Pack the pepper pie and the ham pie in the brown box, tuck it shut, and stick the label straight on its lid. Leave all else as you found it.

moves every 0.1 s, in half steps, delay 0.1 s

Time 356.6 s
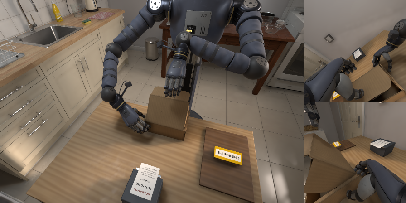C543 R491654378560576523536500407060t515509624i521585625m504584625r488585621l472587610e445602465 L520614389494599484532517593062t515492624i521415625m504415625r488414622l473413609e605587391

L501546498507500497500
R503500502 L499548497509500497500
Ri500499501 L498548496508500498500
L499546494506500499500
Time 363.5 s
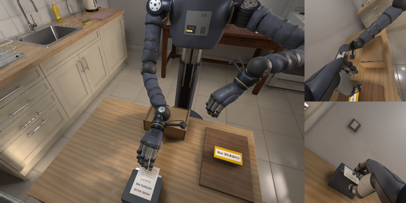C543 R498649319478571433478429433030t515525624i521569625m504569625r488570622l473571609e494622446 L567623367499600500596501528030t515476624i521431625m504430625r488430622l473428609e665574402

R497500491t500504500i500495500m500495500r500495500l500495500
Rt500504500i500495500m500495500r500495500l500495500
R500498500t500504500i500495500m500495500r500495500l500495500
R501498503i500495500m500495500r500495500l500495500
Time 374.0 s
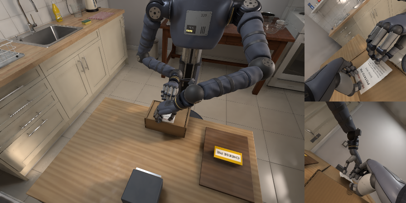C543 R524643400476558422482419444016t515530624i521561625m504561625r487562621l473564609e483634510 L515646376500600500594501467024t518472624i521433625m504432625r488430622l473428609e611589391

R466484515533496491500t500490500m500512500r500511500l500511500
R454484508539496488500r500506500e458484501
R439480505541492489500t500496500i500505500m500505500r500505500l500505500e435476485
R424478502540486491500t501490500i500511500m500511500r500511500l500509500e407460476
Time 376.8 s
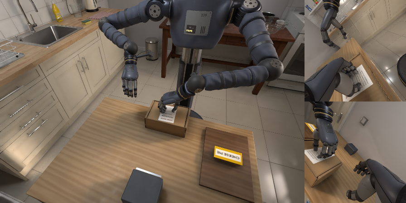C543 R477630408500597476501476403060t515509624i521584625m504584625r487584621l473587610e430581509 L521647392500600499595500467027t514474624i521432625m504432625r488430622l473428609e621590392

L514508536
L511508527
L508508517
hold
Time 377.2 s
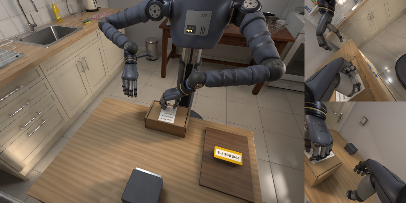C543 R477630408500597476501476403060t515509624i521584625m504584625r487584621l473587610e430581509 L523647399500600499594500467027t514474624i521432625m504432625r488430622l473428609e624591392

hold
hold
L502496501
L503490502i500499500m500499500
L508472498500496500500t500504500i500496500m500496500r500496500l500497501
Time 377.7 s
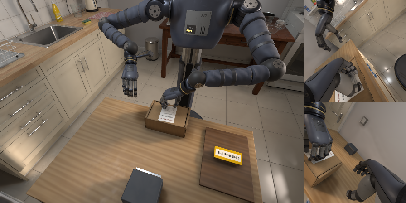C543 R477630408500597476501476403060t515509624i521584625m504584625r487584621l473587610e430581509 L524646399500600500594500467028t515474624i521432625m504432625r488430622l473428609e624591392

L519458493500492500500t500511500i500489500m500489500r500490500l500490501
L535446487500486500500t500515500i500485500m500486500r500487500l500487500
L550440483502480501500t500513500m500488500r500489500
L566442477502472501500l500494499
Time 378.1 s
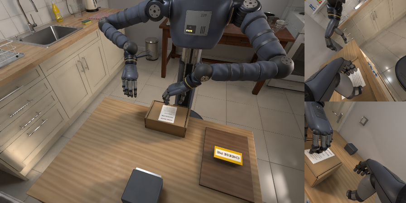C543 R477630407501597476501476403060t515509624i521584625m504584625r487584621l473587610e430581509 L529637397500600500597500475051t515486624i521420626m504420625r488419622l472417610e630587391

L574446472501470498500
L570454475501472498500
L558460479501476498500
L542472485501482498500
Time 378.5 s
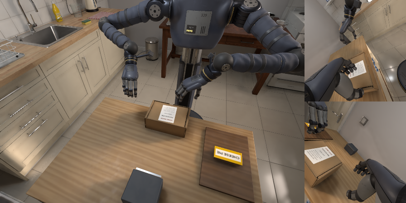C543 R477630407500597476501476403060t515509624i521584625m504584625r487584621l473587610e430581509 L544626392500600500600500496060t515491624i521416625m504416625r488415622l472413609e646581394

L526484491500490500500
L512494496500496500500
L503498499
hold
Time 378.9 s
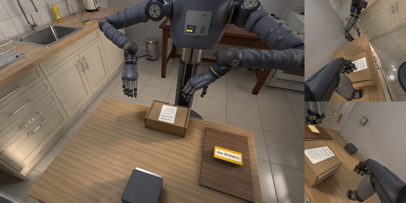C543 R477630408500597476501476403060t515509624i521584625m504584625r487584621l473587610e430581509 L549622390500600501600500503060t515491624i521416625m504416625r488415622l472413609e652579396

hold
hold
hold
hold
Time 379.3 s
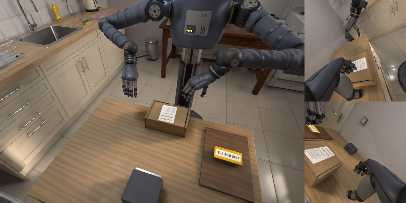C543 R477630407500597476501476403060t515509624i521584625m504584625r487584621l473587610e430581509 L549622390500600501600500503060t515491624i521416625m504416625r488415622l472413609e652579396

hold
hold
hold
hold
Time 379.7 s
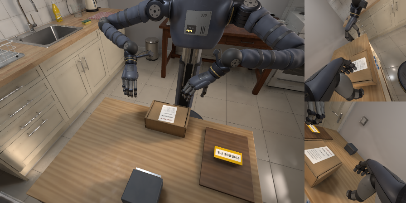C543 R477630407500597476501476403060t515509624i521584625m504584625r487584621l473587610e430581509 L549622390500600501600500503060t515491624i521416625m504416625r488415622l472413609e652579396

done
